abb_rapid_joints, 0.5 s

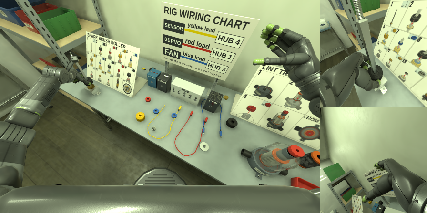R joints 153 25 145 128 112 96 85, 411 -297 438, 46 89 0, 82 -42 39, 96, tips 15 -12 123, 21 106 124, 4 106 125, -13 107 122, -28 104 102. L joints 46 46 -37 62 44 -48 58, 639 459 93, 31 -34 -89, -73 -68 1, 31, tips 14 -15 124, 15 -77 125, 6 -45 63, -10 -43 56, -22 -41 51. Torso joints 388. Base. Head 0 54. Camera 64 1 620, 58 0 -81, 0 -100 0
T_ROB_R: MoveAbsJ [152.6,25.0,144.8,128.4,111.9,95.9,84.7], vmax, fine, tool0;
T_ROB_R: g_MoveTo 96.0;
T_ROB_R: Set_thumb [15.0,-12.0,123.1];
T_ROB_R: Set_index [21.1,105.6,124.2];
T_ROB_R: Set_middle [4.0,106.2,125.3];
T_ROB_R: Set_ring [-12.5,106.7,121.6];
T_ROB_R: Set_little [-28.1,104.4,102.2];
T_ROB_L: MoveAbsJ [46.1,46.4,-36.9,61.8,44.2,-47.9,58.5], vmax, fine, tool0;
T_ROB_L: g_MoveTo 30.5;
T_ROB_L: Set_thumb [13.5,-15.3,124.0];
T_ROB_L: Set_index [15.0,-77.0,125.4];
T_ROB_L: Set_middle [6.3,-44.6,62.6];
T_ROB_L: Set_ring [-9.9,-42.6,55.9];
T_ROB_L: Set_little [-21.8,-41.5,50.7];
Set_torso [387.6];
Set_base [0.0,0.0,0.0];
Set_head [0.0,54.4];

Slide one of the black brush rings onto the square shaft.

T_ROB_R: MoveAbsJ [152.5,25.0,144.9,128.3,111.9,95.9,84.8], vmax, fine, tool0;
T_ROB_L: MoveAbsJ [44.6,44.5,-37.0,58.4,43.4,-44.2,57.7], vmax, fine, tool0;
T_ROB_L: g_MoveTo 15.3;
T_ROB_L: Set_thumb [16.4,-28.2,123.0];
T_ROB_L: Set_index [16.4,-65.0,123.7];
T_ROB_L: Set_middle [6.3,-44.7,62.6];
T_ROB_L: Set_ring [-10.0,-42.8,55.8];
T_ROB_L: Set_little [-21.4,-41.5,50.6];
Set_base [0.1,0.0,0.0];
Set_head [-0.1,54.3];
